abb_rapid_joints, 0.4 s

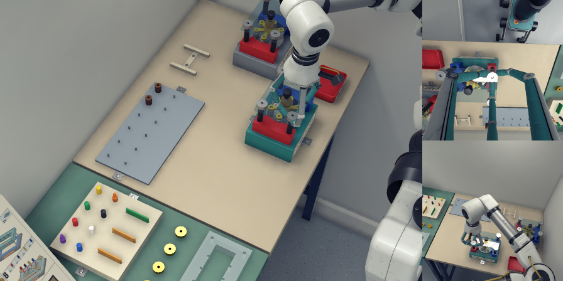R joints 122 67 -100 121 -74 97 169, 391 -241 144, 0 0 -100, 41 91 0, 20, tips 0 -16 198, 14 8 199, -15 8 199. Torso joints 278. Base. Camera 48 793 1439, 29 -53 -80, -85 -52 4
MoveAbsJ [122.3,66.7,-100.0,121.1,-73.6,97.2,168.5], vmax, fine, tool0;
g_MoveTo 19.7;
Set_thumb [0.0,-16.2,198.2];
Set_index [13.6,7.8,198.6];
Set_middle [-15.1,7.6,198.9];
Set_torso [278.5];
Set_base [0.0,0.0,0.0];

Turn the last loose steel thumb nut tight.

MoveAbsJ [121.5,66.6,-99.3,120.8,-73.9,97.6,159.0], vmax, fine, tool0;
g_MoveTo 7.4;
Set_thumb [0.0,-16.3,198.2];
Set_index [14.2,7.8,199.2];
Set_middle [-15.6,7.7,199.5];
